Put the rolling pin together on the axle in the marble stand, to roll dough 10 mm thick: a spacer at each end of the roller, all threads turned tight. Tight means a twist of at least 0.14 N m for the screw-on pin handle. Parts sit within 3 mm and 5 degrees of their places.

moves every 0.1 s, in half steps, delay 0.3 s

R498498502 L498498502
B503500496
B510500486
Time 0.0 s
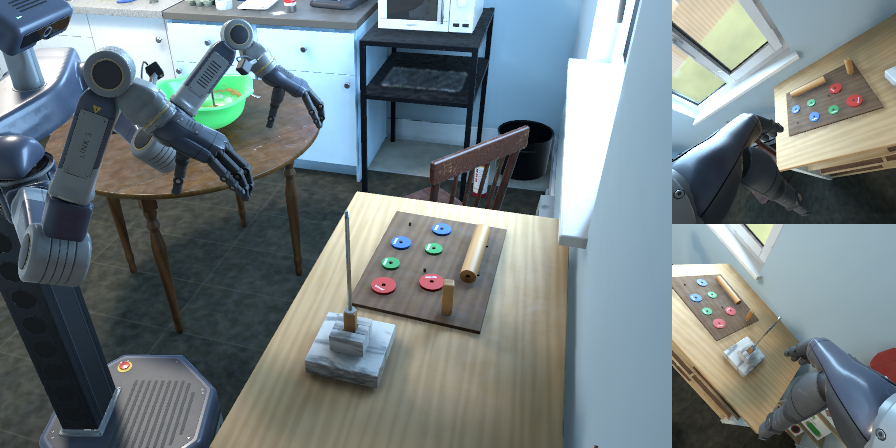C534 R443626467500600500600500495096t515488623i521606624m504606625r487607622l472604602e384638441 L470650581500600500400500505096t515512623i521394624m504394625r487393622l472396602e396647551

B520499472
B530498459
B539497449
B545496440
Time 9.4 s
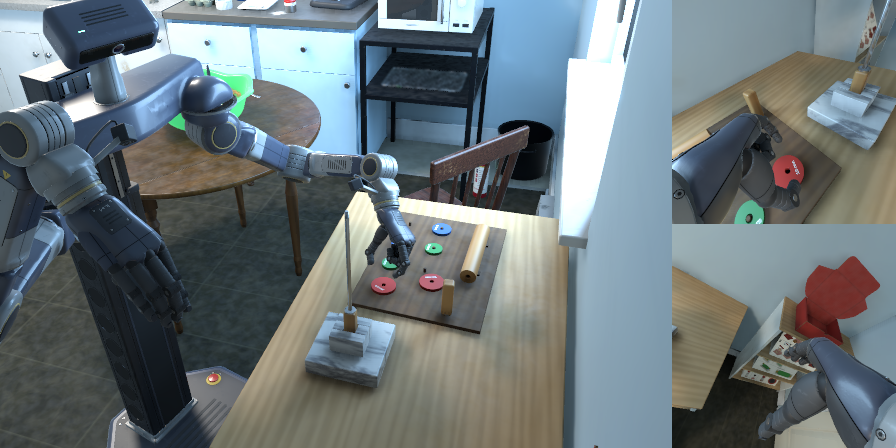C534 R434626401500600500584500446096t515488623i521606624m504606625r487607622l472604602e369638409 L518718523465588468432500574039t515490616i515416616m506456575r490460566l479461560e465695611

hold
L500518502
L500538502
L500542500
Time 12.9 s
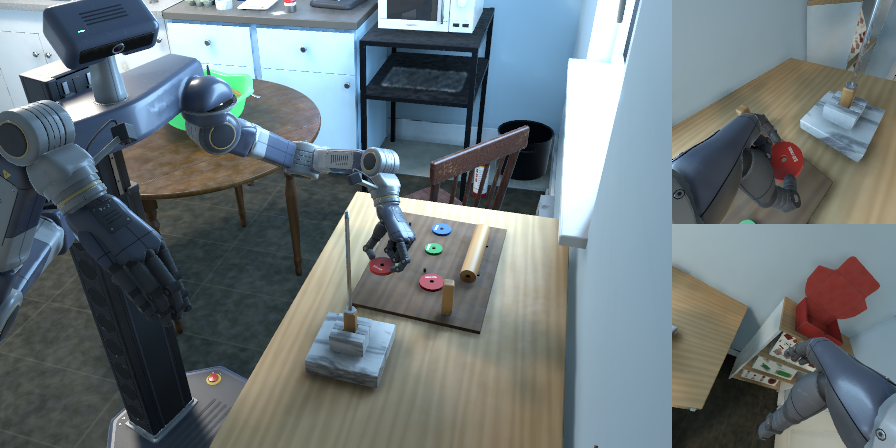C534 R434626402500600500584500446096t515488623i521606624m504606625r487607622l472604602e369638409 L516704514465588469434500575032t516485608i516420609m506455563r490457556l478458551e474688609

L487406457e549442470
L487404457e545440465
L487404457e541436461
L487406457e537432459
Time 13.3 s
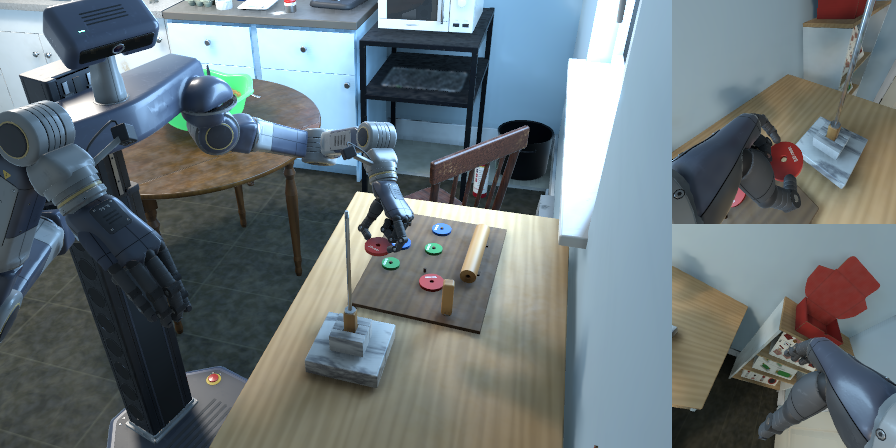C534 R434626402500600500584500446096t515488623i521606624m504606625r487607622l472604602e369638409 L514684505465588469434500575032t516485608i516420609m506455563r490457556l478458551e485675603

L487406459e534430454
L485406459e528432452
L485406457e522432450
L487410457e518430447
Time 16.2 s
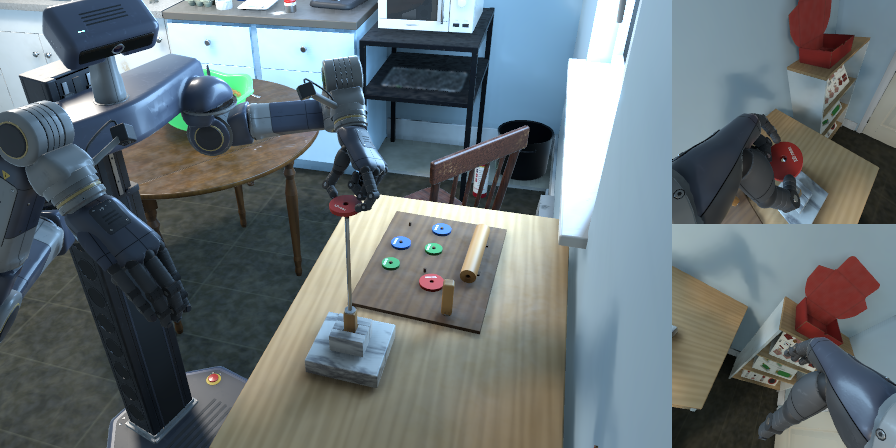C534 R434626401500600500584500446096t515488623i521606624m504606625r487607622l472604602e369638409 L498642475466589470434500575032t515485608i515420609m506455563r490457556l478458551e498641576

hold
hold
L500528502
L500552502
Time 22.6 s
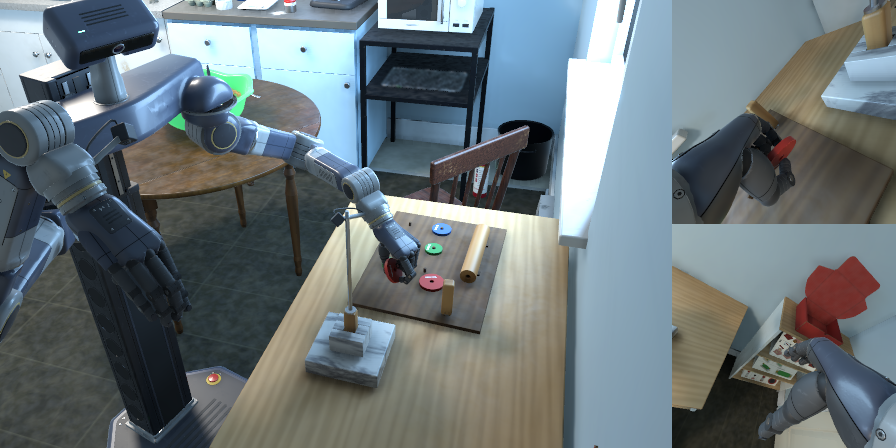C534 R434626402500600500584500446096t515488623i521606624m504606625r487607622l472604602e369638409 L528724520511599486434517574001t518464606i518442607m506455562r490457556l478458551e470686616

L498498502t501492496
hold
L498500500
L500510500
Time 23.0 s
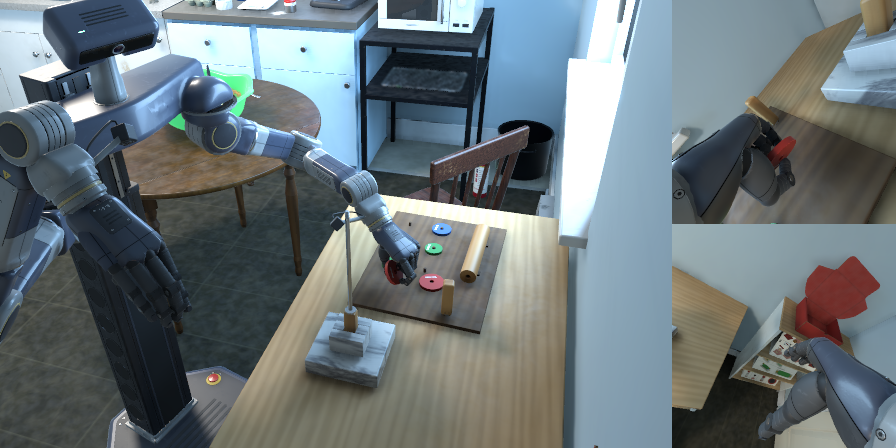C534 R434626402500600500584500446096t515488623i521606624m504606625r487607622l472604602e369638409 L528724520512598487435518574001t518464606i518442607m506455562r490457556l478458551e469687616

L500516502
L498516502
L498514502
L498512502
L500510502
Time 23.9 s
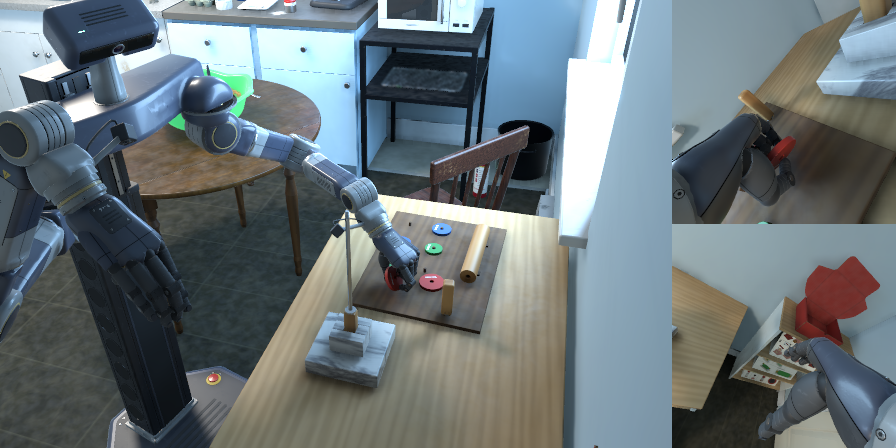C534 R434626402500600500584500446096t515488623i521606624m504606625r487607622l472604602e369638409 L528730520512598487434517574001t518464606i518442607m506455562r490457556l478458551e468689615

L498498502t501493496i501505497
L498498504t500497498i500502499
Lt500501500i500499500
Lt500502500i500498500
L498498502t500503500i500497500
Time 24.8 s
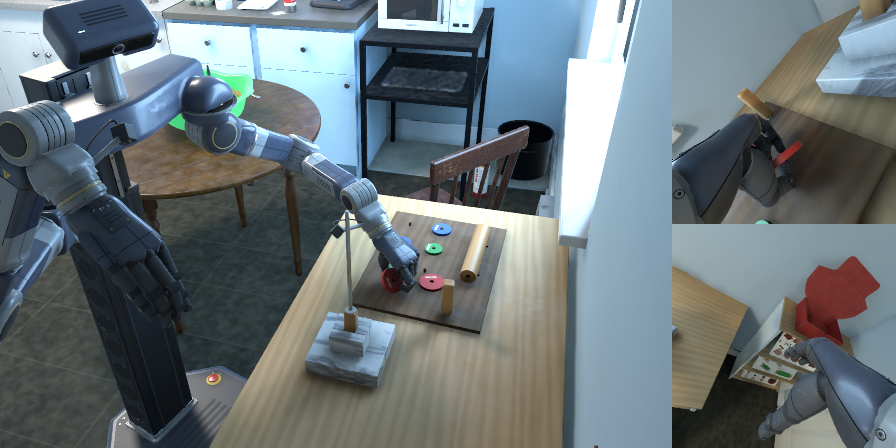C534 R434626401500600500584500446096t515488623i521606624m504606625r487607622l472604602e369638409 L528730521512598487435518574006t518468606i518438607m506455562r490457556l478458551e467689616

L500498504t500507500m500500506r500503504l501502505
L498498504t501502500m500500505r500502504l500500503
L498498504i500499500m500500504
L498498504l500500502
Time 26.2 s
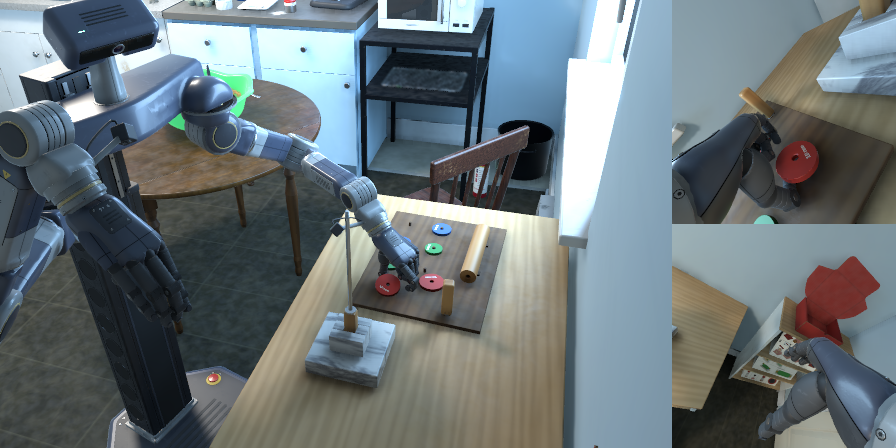C534 R434626402500600500584500446096t515488623i521606624m504606625r487607622l472604602e369638409 L528729522512598487435518574032t516485609i515420611m506456574r490460566l479461559e467689617

L501490518t497508503
L499482516500500502500t497508502
L497478510495498508500t501504500
L494476506491496513500t502498498e508484507
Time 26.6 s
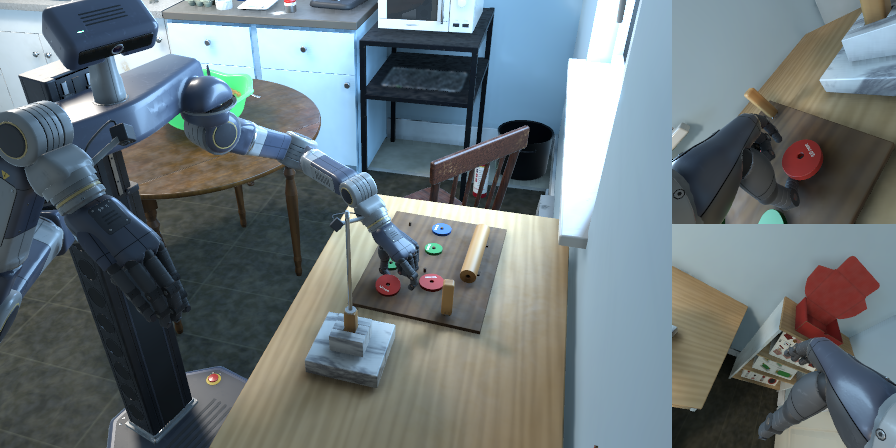C534 R434626401500600500584500446096t515488623i521606624m504606625r487607622l472604602e369638409 L528727524512598487435517574038t514489616i515416617m506456574r490460566l479461559e466687619

L490482499488494521500
L486488495486492527500t501497499
L487492493484492531500
L485494493484492531500
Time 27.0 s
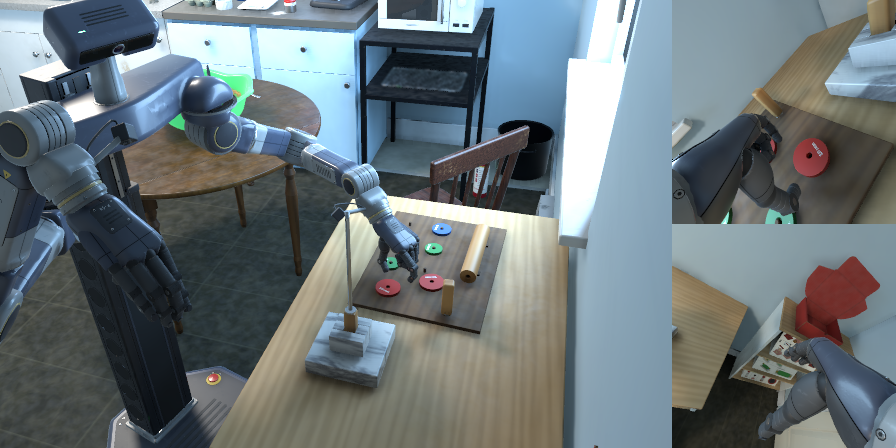C534 R434626402500600500584500446096t515488623i521606624m504606625r487607622l472604602e369638409 L527723526505598483432515571042t514493616i515416617m506456574r490460566l479461559e467685620

L485494493484492531500
L487494493486494529500
L488494495488496523500
L492496497493496515500
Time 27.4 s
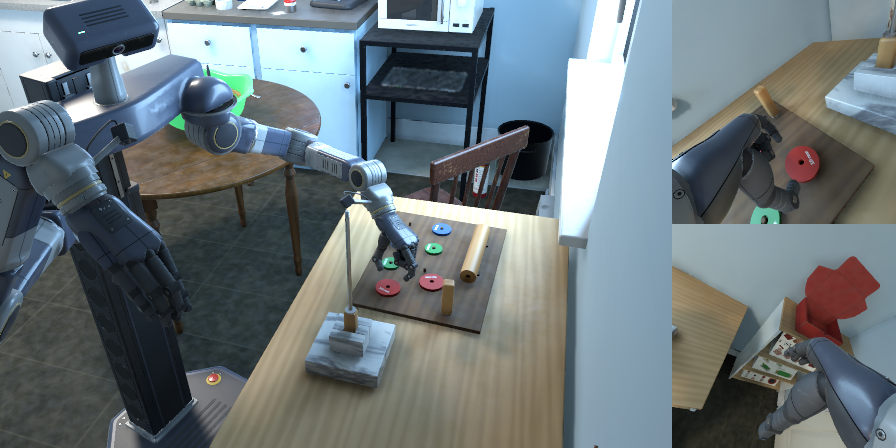C534 R434626402500600500584500446096t515488623i521606624m504606625r487607622l472604602e369638409 L523721524484594471425507566040t515491616i515416617m506456574r490460566l479461559e467686619

L496498500495498508500
Le502494500
hold
hold
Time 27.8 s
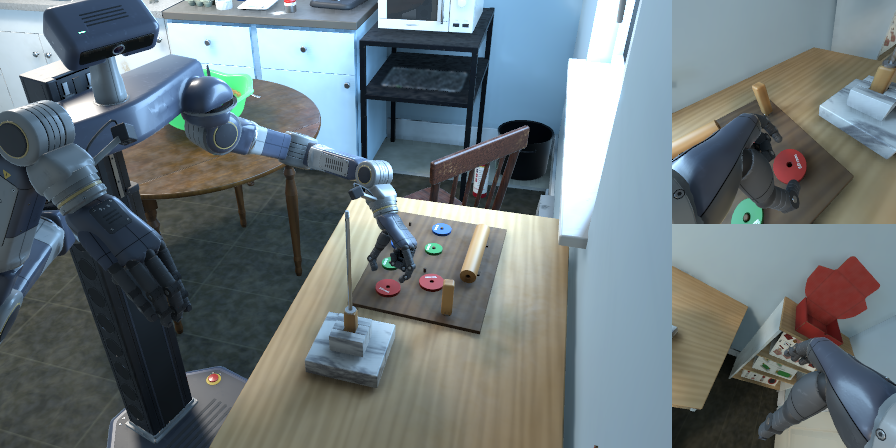C534 R434626402500600500584500446096t515488623i521606624m504606625r487607622l472604602e369638409 L521720522471588463422500563040t515491616i515416617m506456574r490460566l479461559e467688618

L498520496502498500500
L499538492
L499540492
L500532496500500498500
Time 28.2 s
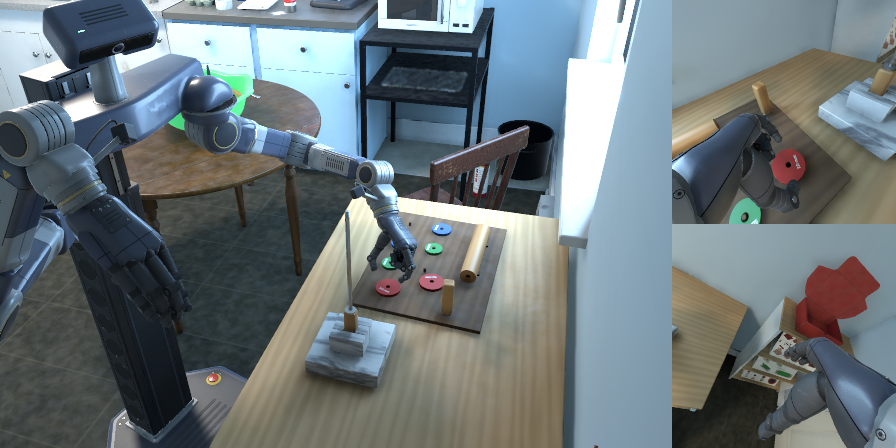C534 R434626402500600500584500446096t515488623i521606624m504606625r487607622l472604602e369638409 L521720522470588463422500563040t515491616i515416617m506456574r490460566l479461559e467687618

L498518500
hold
hold
hold
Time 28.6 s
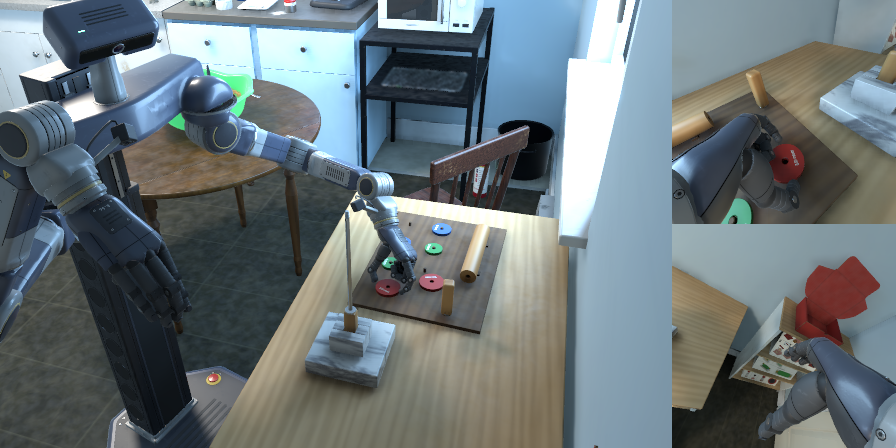C534 R434626401500600500584500446096t515488623i521606624m504606625r487607622l472604602e369638409 L521728521471588463422500562040t515491616i515416617m506456574r490460566l479461559e465690616

L498504500t499498496i500504494
Lt500495493i500505493
Lt500495493i501504493
L498500500t500499501i500501501
L498500502t499498503i500504502m500500498r500500498l500500499
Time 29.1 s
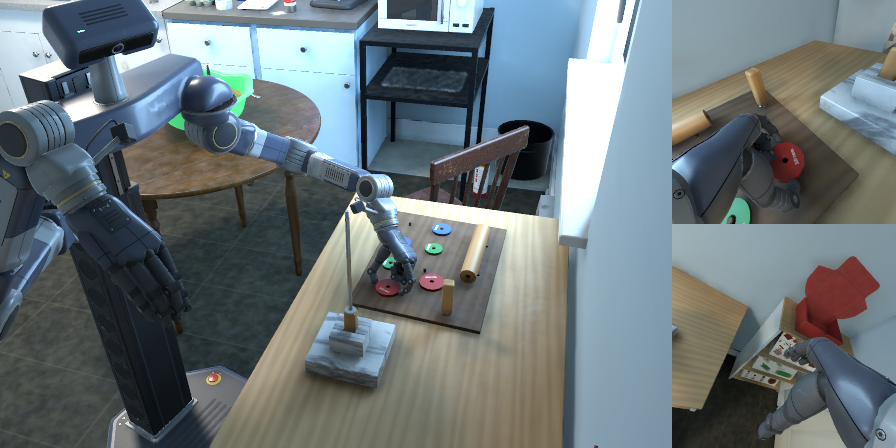C534 R434626402500600500584500446096t515488623i521606624m504606625r487607622l472604602e369638409 L521729521471588464422500562037t516489613i515419613m506456574r490460566l479461559e465691616

Lm500500497r500500497l500500498
Lt500495499i501505498m500500497l500500497
Lm500500497r500500497
Li500504498m500500497l500499498
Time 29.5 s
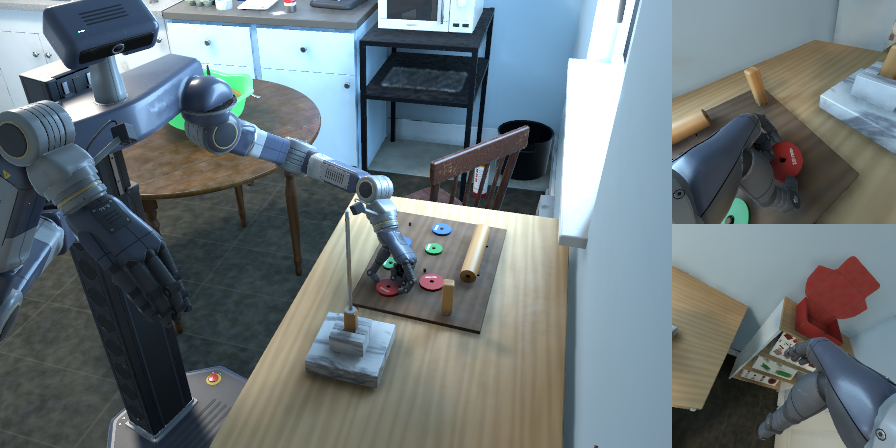C534 R434626402500600500584500446096t515488623i521606624m504606625r487607622l472604602e369638409 L521729521471588463422500562033t515487612i515420612m506456573r490460565l479461559e465691616

Lr500499498
hold
hold
hold
L498498502
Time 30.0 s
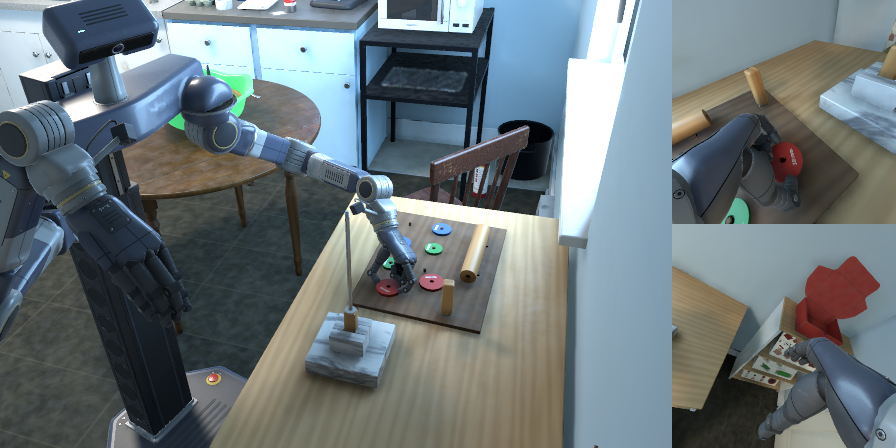C534 R434626401500600500584500446096t515488623i521606624m504606625r487607622l472604602e369638409 L521729521471588463422500562032t516486611i515421610m506456568r490459561l478460555e465691616

L498494502
L498492500
hold
Lt500495499i501505499m500500499r500499498l501500499
Lm500500498l500500498
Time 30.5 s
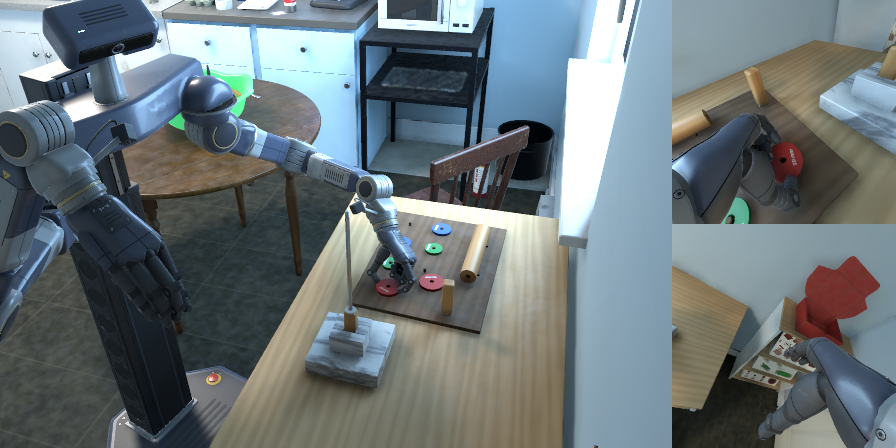C534 R434626402500600500584500446096t515488623i521606624m504606625r487607622l472604602e369638409 L521728521471588464422500562032t516485611i515421610m506456568r490459561l478460555e465690616

Lt500494499i501506499m500500497r500499498l500499498
Lt500493499i501507499r499499498l500499498
L498498502t500492498i501508498m500499498r499499498
L498496502m500499498r500499498l500499498
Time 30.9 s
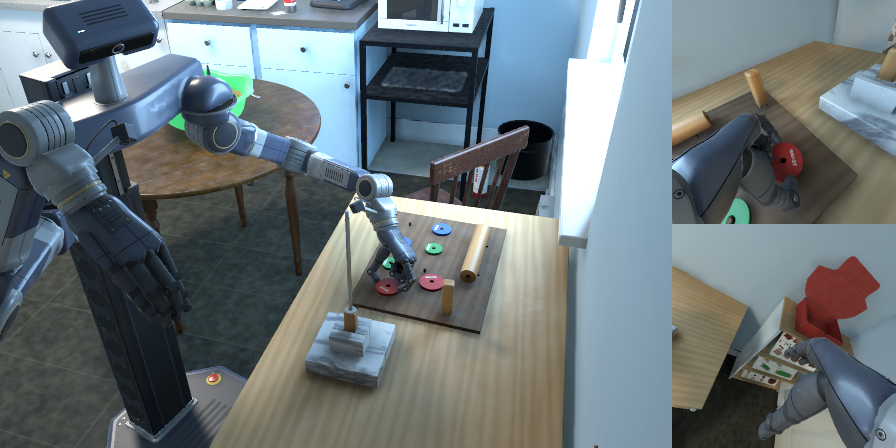C534 R434626402500600500584500446096t515488623i521606624m504606625r487607622l472604602e369638409 L521728521471588464422500562032t516485611i516422610m506456566r490458559l478460554e465690616

hold
L500496502
L500496502
hold
L498496500
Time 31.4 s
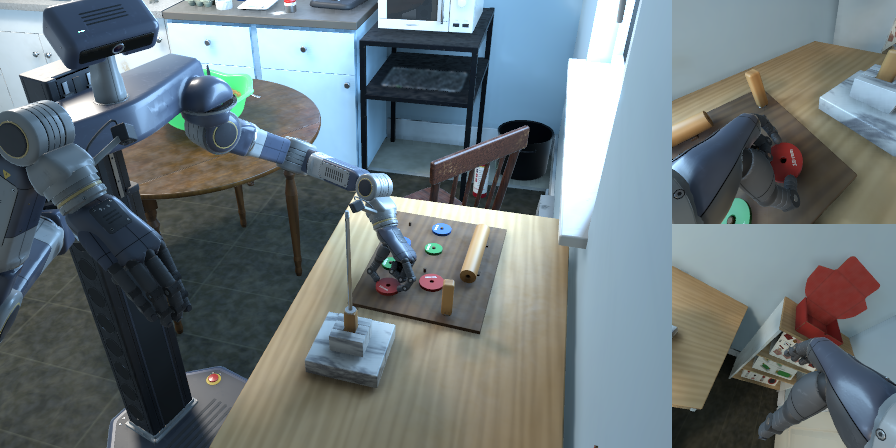C534 R434626402500600500584500446096t515488623i521606624m504606625r487607622l472604602e369638409 L521728521471588464422500562032t516486611i516422610m506455564r490457557l478458551e465690616

hold
hold
hold
L498496502
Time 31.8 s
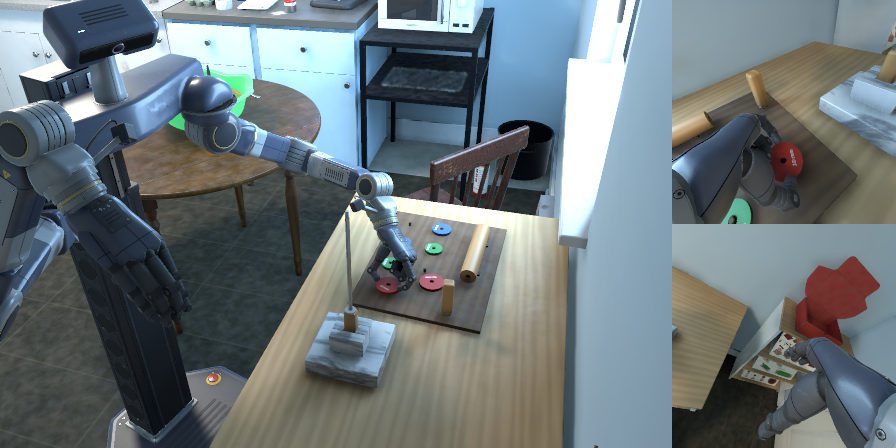C534 R434626402500600500584500446096t515488623i521606624m504606625r487607622l472604602e369638409 L521727521471588463422500562032t516486611i516422610m506455564r490457557l478458551e466690616

L498488502
L498472500e512484505
L496458496e518476505
L493438485500502500500e528470500
L490420473500504500500e539462493
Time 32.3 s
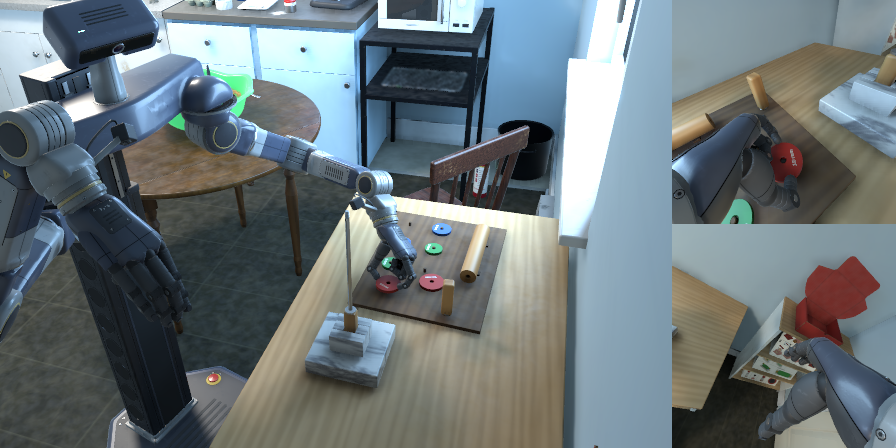C534 R434626402500600500584500446096t515488623i521606624m504606625r487607622l472604602e369638409 L521724521471588464422500562032t516486611i516422610m506455564r490457557l478458551e467688617

L487410463500506500500e545456485
L485408459500506500500e548452480
L483408459500506500500e546448478
L485408459500506500500e544446475
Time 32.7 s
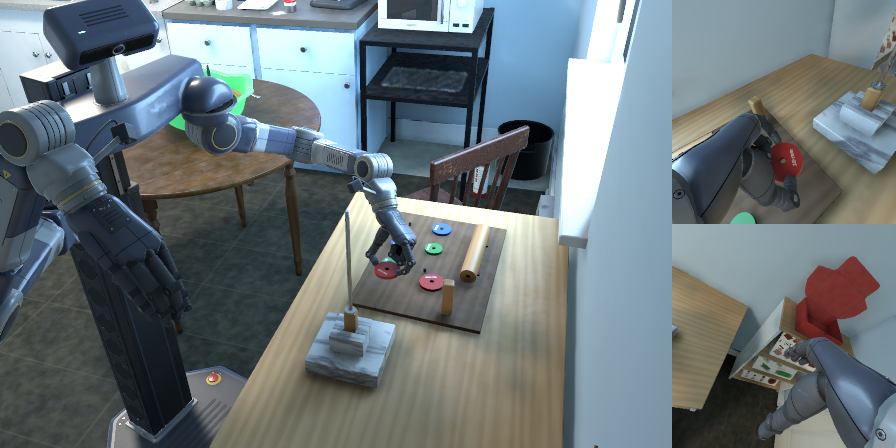C534 R434626402500600500584500446096t515488623i521606624m504606625r487607622l472604602e369638409 L519708515470589464423500564032t516485611i516422610m506455564r490457557l478458551e474680616

L485406459498506500500e545444465
L485406459498506502500e541444465
L485408459500504502500
L485408459500504500500
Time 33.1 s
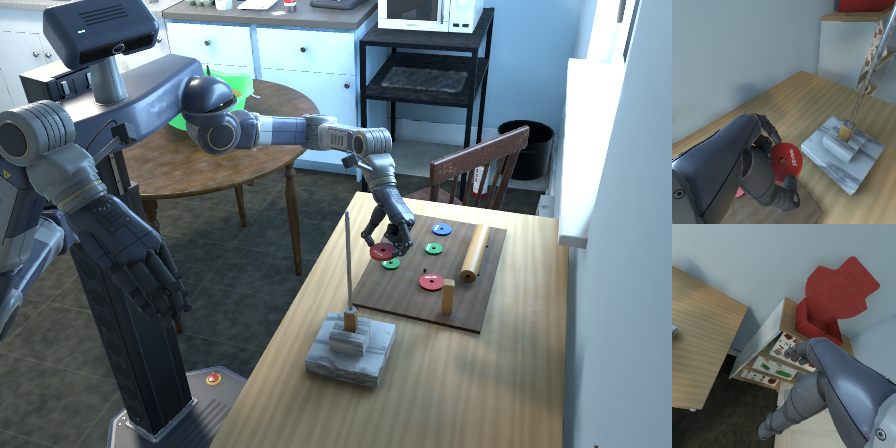C534 R434626402500600500584500446096t515488623i521606624m504606625r487607622l472604602e369638409 L516688506469589466426500567032t516485611i516422610m506455564r490457557l478458551e484668610

L483408459498506500500
L483408459498506500500e526436456
L485408459500506500500
L485408459500506500500
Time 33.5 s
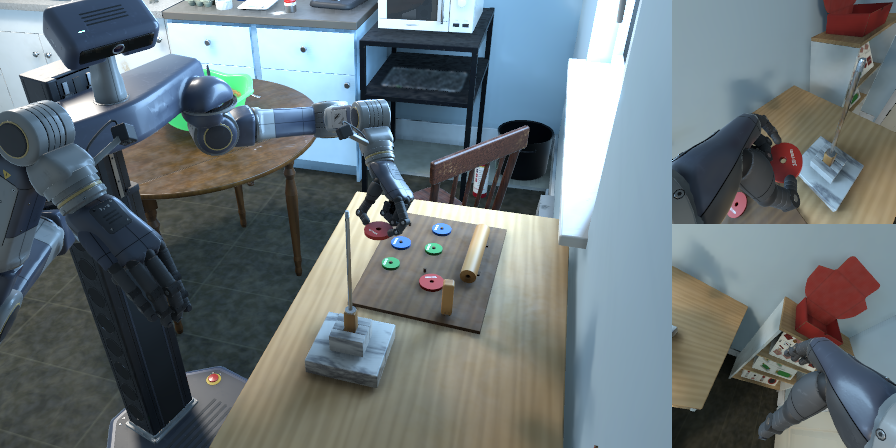C534 R434626401500600500584500446096t515488623i521606624m504606625r487607622l472604602e369638409 L513668496467588467429500570032t516485611i516422610m506455564r490457557l478458551e492656601

L483412459500506500500
L485420461
L487438467498504500500e503454456
L490458475t501492499m500500499r500500499
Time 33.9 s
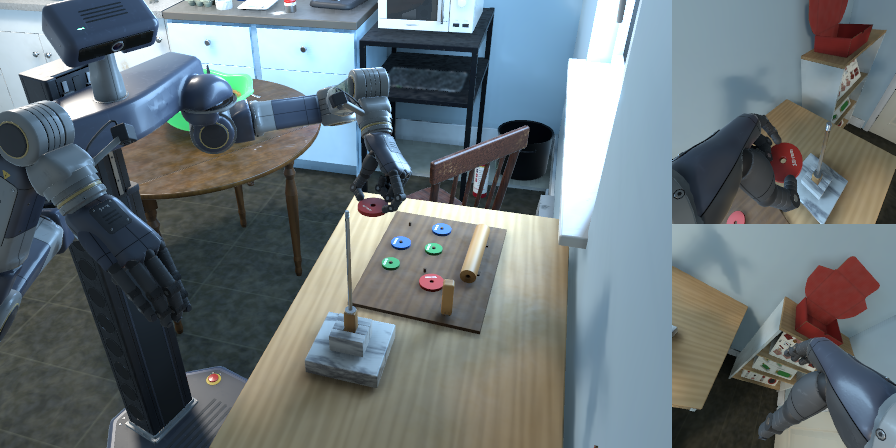C534 R434626401500600500584500446096t515488623i521606624m504606625r487607622l472604602e368638409 L510648487465588469432499573032t516485611i516422610m506455564r490457557l478458551e496642590

L493480487
hold
L500500502
hold
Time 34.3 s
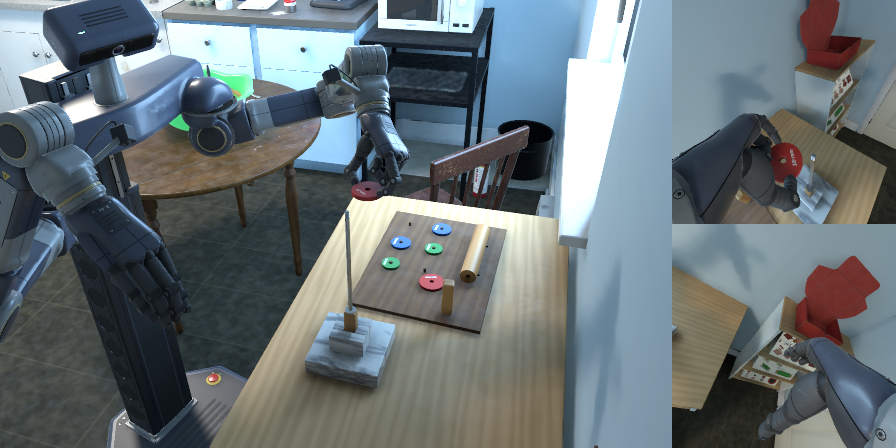C534 R434626401500600500584500446096t515488623i521606624m504606625r487607622l472604602e369638409 L508638481465588469433500575032t516486611i516422610m506455563r490457556l478458551e496635583

L496500500
L487500493502500498500
L473500482
L462502473502500498500
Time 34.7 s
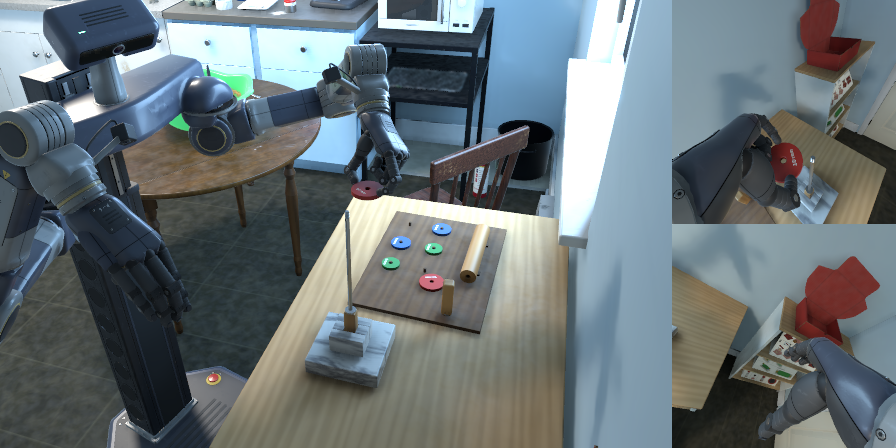C534 R434626401500600500584500446096t515488623i521606624m504606625r487607622l472604602e369638409 L508638481465588469433500575032t516486611i516422610m506455563r490457556l478458551e496635583

L458506469
L470514476500500498500
L483520489500500498500
L492514499
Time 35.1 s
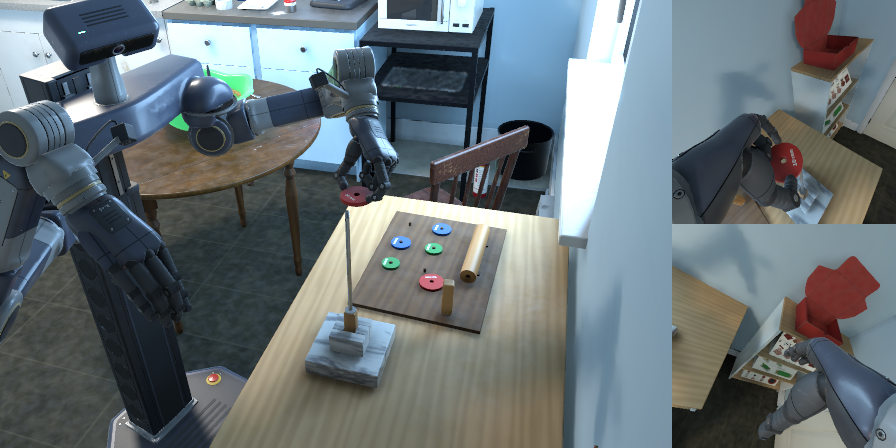C534 R434626401500600500584500446096t515488623i521606624m504606625r487607622l472604602e369638409 L501639475466589470433499575032t516486611i516422610m506455563r490457556l478458551e496633579

hold
hold
hold
L498498500
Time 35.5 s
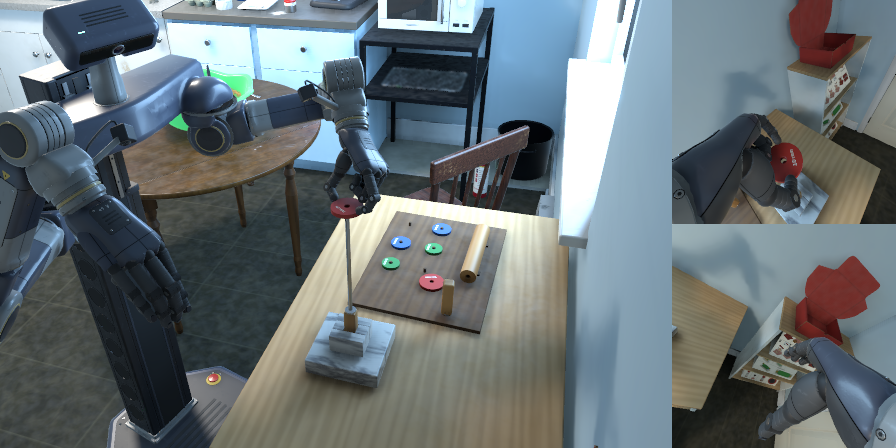C534 R434626401500600500584500446096t515488623i521606624m504606625r487607622l472604602e369638409 L499642473467589470433500575032t516486611i516422610m506455563r490457556l478458551e497634578

L498500500
L498506502e500498502
L498516504
L498526504
L500538502
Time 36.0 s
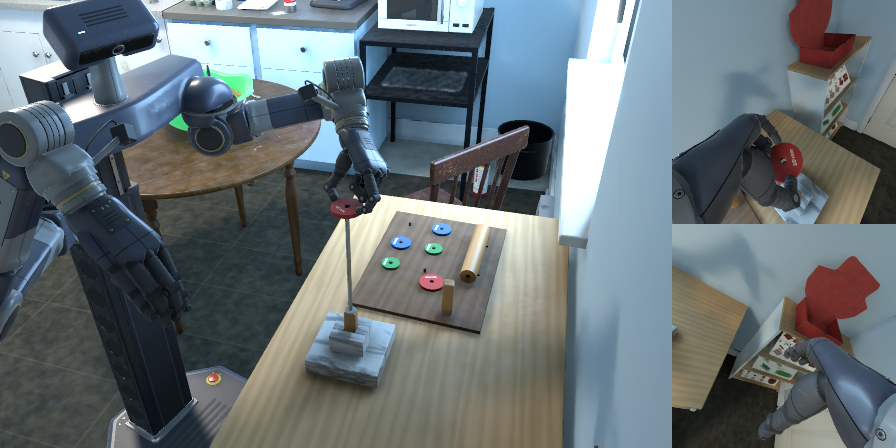C534 R434626401500600500584500446096t515488623i521606624m504606625r487607622l472604602e369638409 L498642473467589470434500575032t516486611i516422610m506455563r490457556l478458551e497634578

L500560502
L500580502e503546514
L498590502e501546516
Re502500500 L498596504e499552516
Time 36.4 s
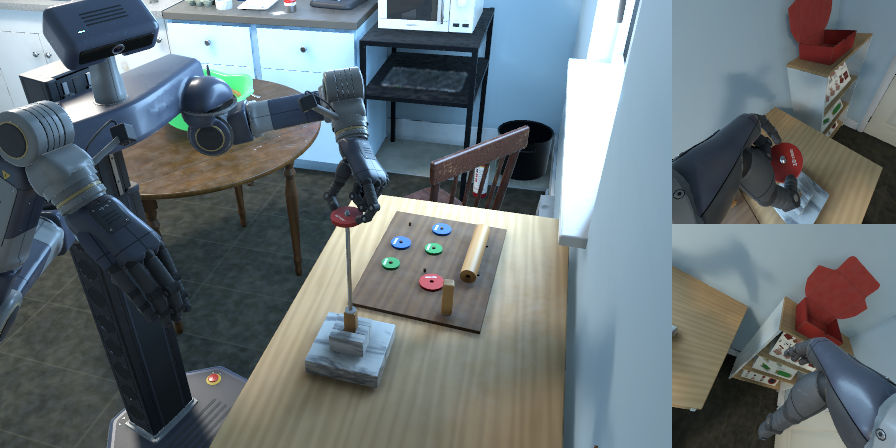C534 R434626401500600500584500446096t515488623i521606624m504606625r487607622l472604602e369638409 L499650473467589470434500575032t516486611i516422610m506455563r490457556l478458551e497640580

L498598504e497556514
L500598502e495554514
L500596502
L500592502
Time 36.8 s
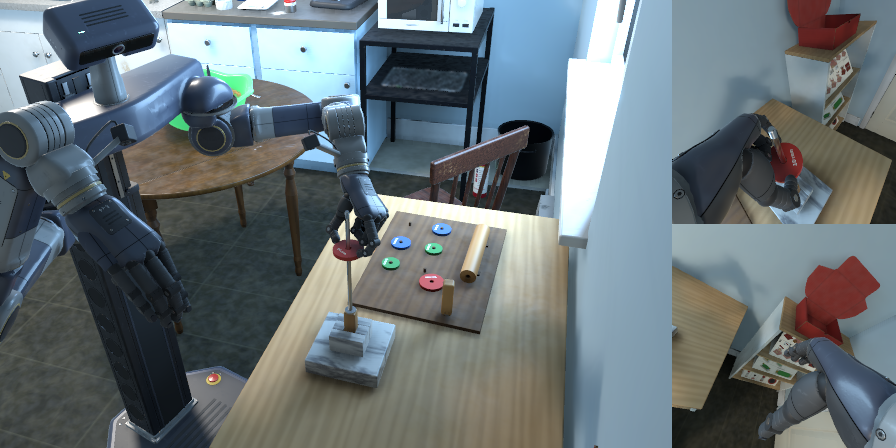C534 R434626401500600500584500446096t515488623i521606624m504606625r487607622l472604602e369638409 L498670473466589470434500575032t516486611i516422610m506455563r490457556l478458551e497651584

L498578502
L498560502e494528504
L498544502
L500530502
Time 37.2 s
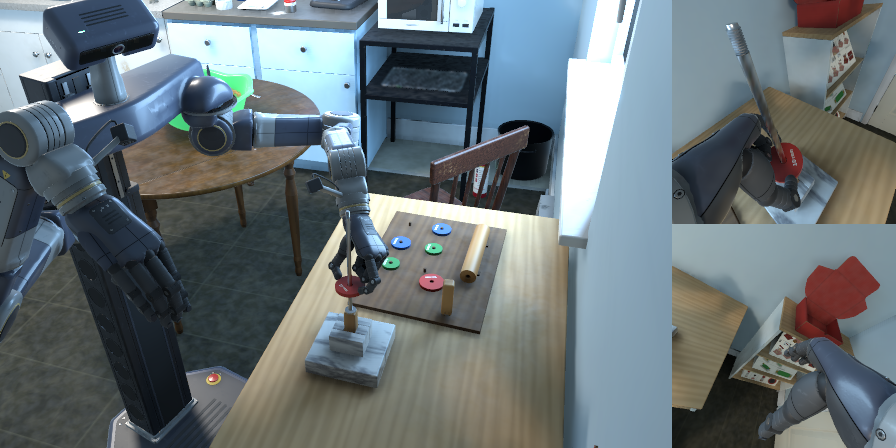C534 R434626401500600500584500446096t515488623i521606624m504606625r487607622l472604602e369638409 L499691473466589470434500575032t516486611i516422610m506455563r490457556l478458551e495663586

L500516502
hold
hold
Lt500492499i500506500
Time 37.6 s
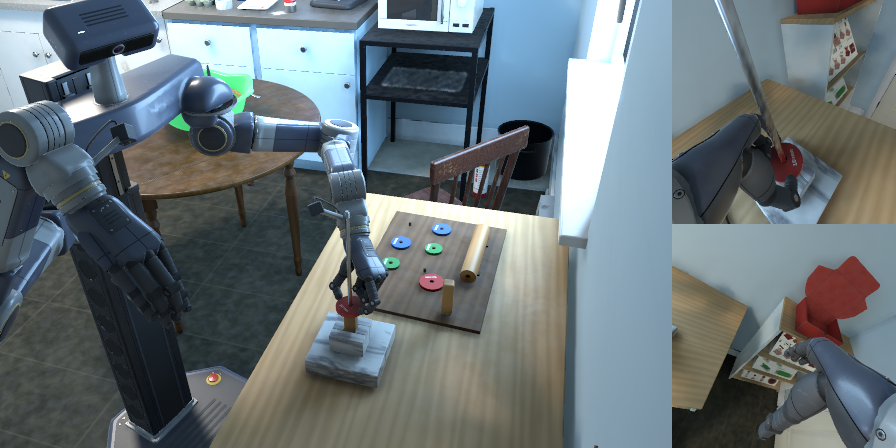C534 R434626401500600500584500446096t515488623i521606624m504606625r487607622l472604602e369638409 L498700473466589470434500575032t516486611i516422610m506455563r490457556l478458551e494666586

Lt503497505i500495508m500503511r499501502l501501500
Lt499507512i500483514m499496537r500506525l503507511
Lt498521512i502475512m498462558r497483558l503502538
Lt496526506i504478504m498444549r495449562l497472555
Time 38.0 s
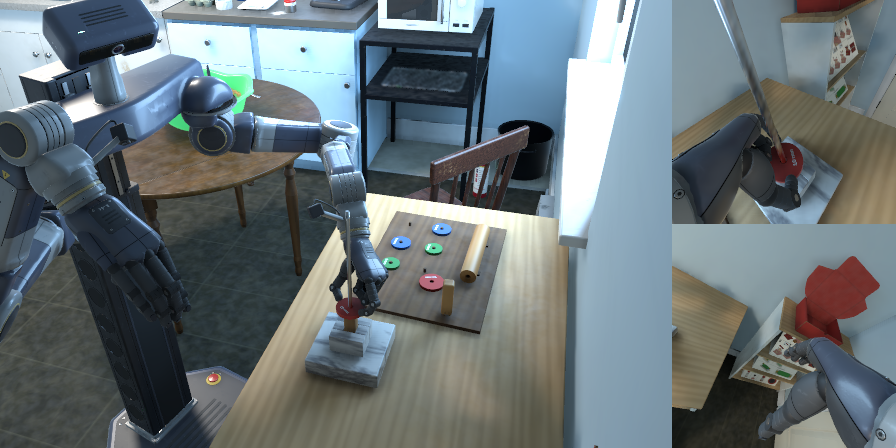C534 R434626401500600500584500446096t515488623i521606624m504606625r487607622l472604602e369638409 L499700473466589470434500575032t517486611i516422611m506455563r490457556l478458551e494666586

Lt499517501i505490500m499448524r496432537l488436539
Lt501509499i503499500m500460510r497443512
Lt500503500i502501501m500482500r502469498l498467497
Lr502491498l501488496
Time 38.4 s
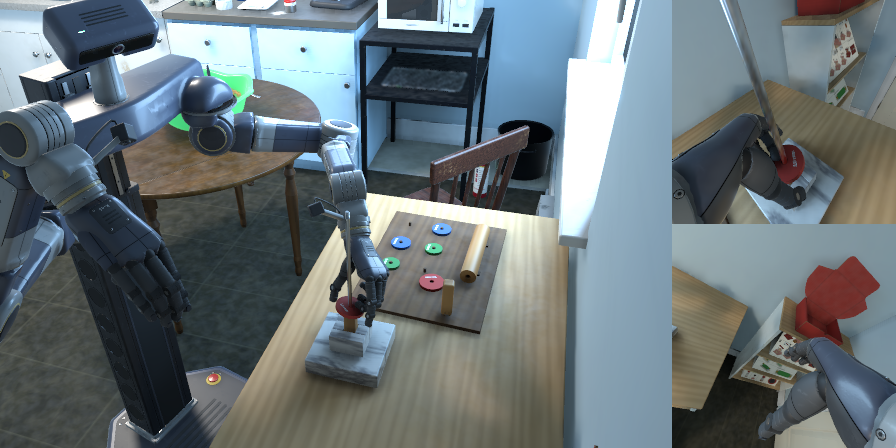C534 R433625402500600500584500446096t515488623i521606624m504606625r487607622l472604602e369638409 L500697473468590469433502574083t515507624i518395624m504423622r487438616l476450602e494665587

Li500499500r501499500
Ll501495497
L505496510t500488501i500507501m500508500r500509500l500506503
L522494522t500484501i500512501m500512500r500513500l500510505
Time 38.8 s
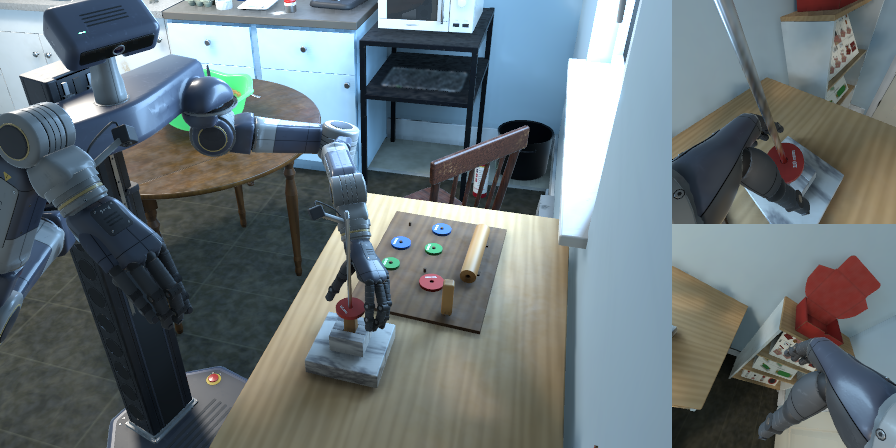C534 R434626401500600501584501446096t515488623i521606624m504606625r487607622l472604602e369638409 L499701473466590471434500575096t515512623i521394624m504394626r488391621l472399604e494666586

L541490539t500486501i500513501m500511500r500512500l500510504
L553488560502498498500t500495500i500512500m500511500r500512500l500504502e491492541
L558488575504494496500t500495500i500505500m500505500r500505500l500503501e488488549
L556490583508490495500i500504500m500505500r500505500e484490553
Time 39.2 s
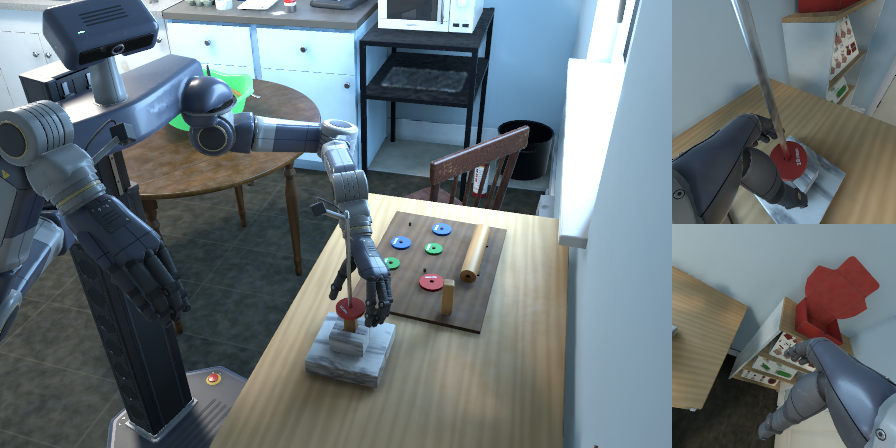C534 R434626401500600500584500446096t515488623i521606624m504606625r487607622l472604602e369638409 L502700476467589470434500575080t515499624i521404625m504403626r487403622l472406608e493666590

L553496586511488493500t500496500i500501500m500501500r500503500e482488553
L556502585511486491500t500485500i500508500m500504500e482486547
L560506581513486493500t500497500i500501500m500501500e485488537
L564508577513486493500t500503500m500502500e488486529
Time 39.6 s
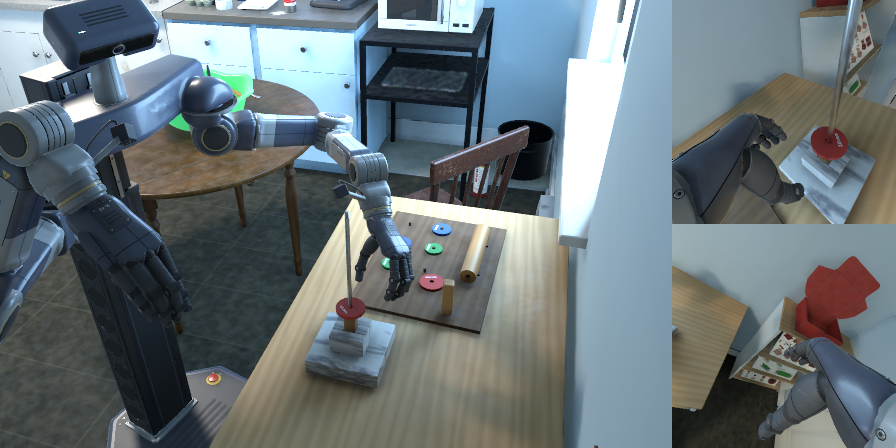C534 R434626402500600500584500446096t515488623i521606624m504606625r487607622l472604602e368638409 L515698492471592473429499571067t515493624i521412626m504411626r487411622l472411609e490664602

L567512571511486491500e488490525
L571518568511486491500e493496513
L573520566513486493500e498496506
L575522564513486493500e500494502
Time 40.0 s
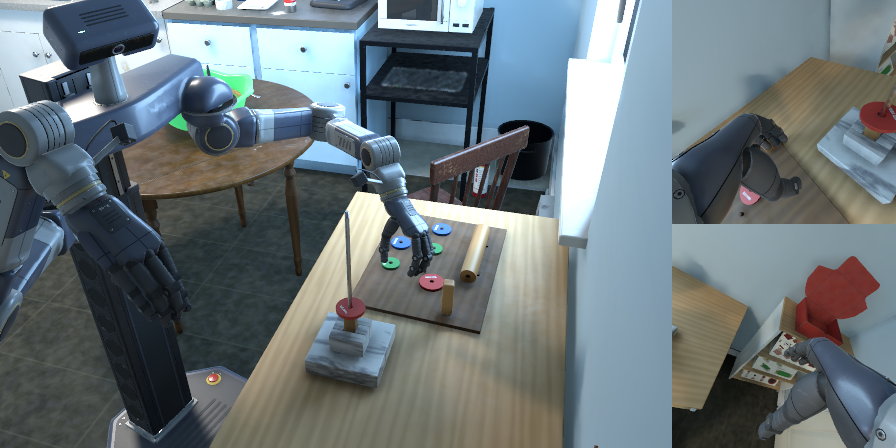C534 R434626401500600500584500446096t515488623i521606624m504606625r487607622l472604602e369638409 L529700510479595478422497563061t515490625i521414626m504413626r487413622l472411609e486661610

L575522562513486491500e502496498
L576522560511486491500e504496494
L576522558511486491500
L576522560511486491500
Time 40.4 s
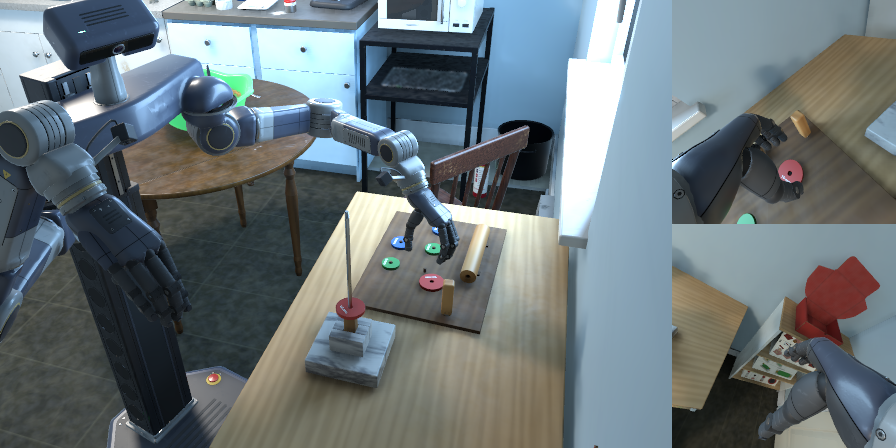C534 R434626402500600500584500446096t515488623i521606624m504606625r487607622l472604602e369638409 L546705524486598485416497554064t515492625i521414626m504413626r487413622l472411609e486660611

L574522560511486491500
L572518558513486491500e512498479
L560514551511486491500e511490483
L543508539509490493500
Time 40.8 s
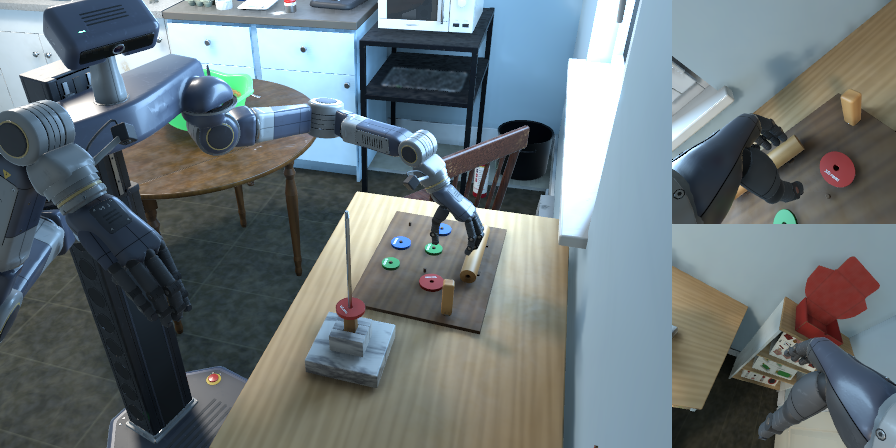C534 R434626402500600500584500446096t515488623i521606624m504606625r487607622l472604602e369638409 L563710538494599492410498544064t515492625i521414626m504413626r487413622l472411609e487661609

L526504528506494494500
hold
L500498502
hold
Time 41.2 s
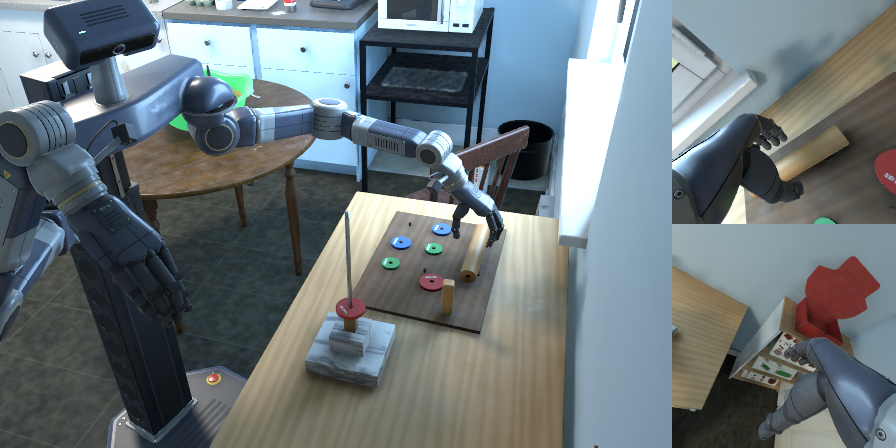C534 R434626402500600500584500446096t515488623i521606624m504606625r487607622l472604602e369638409 L576713548499600499407499536064t515492625i521414626m504413626r487413622l472411609e489660606

hold
hold
hold
L496498498
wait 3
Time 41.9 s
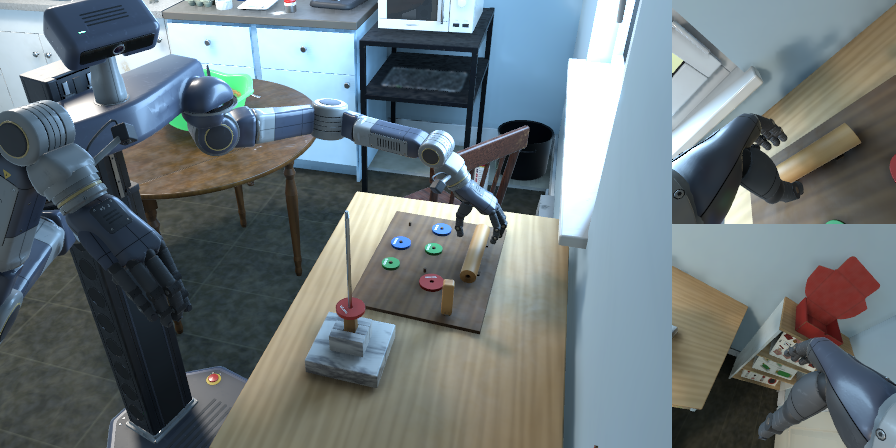C534 R434626402500600500584500446096t515488623i521606624m504606625r487607622l472604602e369638409 L576713549500600500407500536064t515492625i521414626m504413626r487413622l472411609e489660606

L498522498t500496500i500504500m500505500r500505500l500505500
L500544496
L500550498t500496500i500504500m500505500r500505500l500504500
L500544500t500496500i500505500m500505500r500505500l500504500
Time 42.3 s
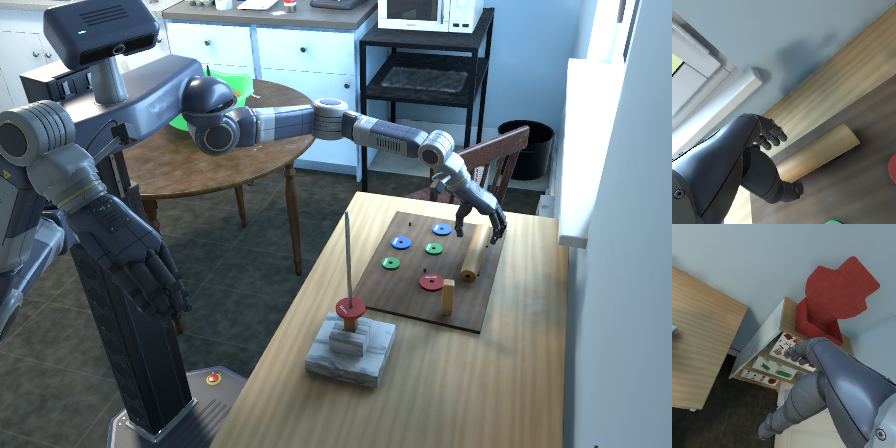C534 R434626402500600500584500446096t515488623i521606624m504606625r487607622l472604602e369638409 L576715548500600500407500536062t515492625i521415626m504414626r487414622l472413609e489661605

L498524500t500496500m500505500r500505500l500505500
L496506502t500496500i500505500m500506500r500505500
Lt500496500i500505500m500506500r500505500l500504500
Lt500496500i500505500m500506500r500505500l500505500
